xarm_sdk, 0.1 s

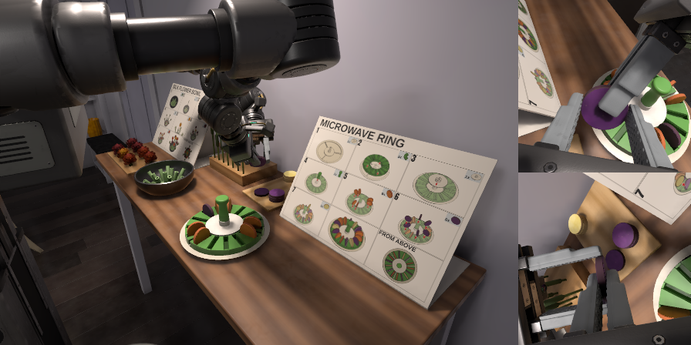R 512 14 172, 53 37 -76, -28 -77 -57, 7. L 523 27 166, -28 -77 -57, -94 34 0, 46. Base. Camera 206 -695 497, 37 83 -43, 91 -42 -4
right.set_servo_cartesian([511.7, 14.2, 171.8, -143.0, -17.7, -33.2])
right.set_gripper_position(52)
left.set_servo_cartesian([522.6, 26.8, 165.5, -179.8, -55.1, -110.1])
left.set_gripper_position(353)
base.move(0.0, 0.0, 0.0)

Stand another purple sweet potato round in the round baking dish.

right.set_servo_cartesian([511.7, 14.7, 172.3, -142.9, -17.7, -33.2])
right.set_gripper_position(47)
left.set_servo_cartesian([523.5, 26.1, 165.3, -179.7, -55.1, -110.2])
left.set_gripper_position(459)
